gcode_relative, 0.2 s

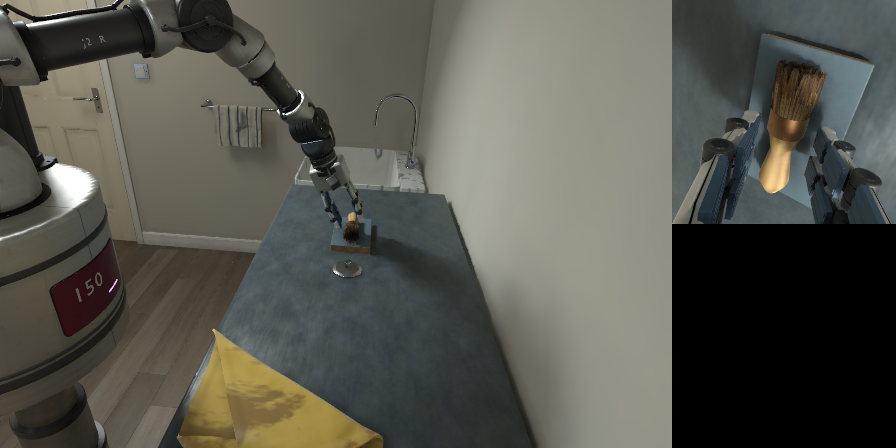R 527 478 66, 38 14 -92, -93 0 -38, 47. Camera 570 -494 543, -7 89 -46, 100 9 3

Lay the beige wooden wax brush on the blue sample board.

G91 G1 X-16.3 Y-8.2 Z39.7 A0.0 B0.0 C0.0 S58.7
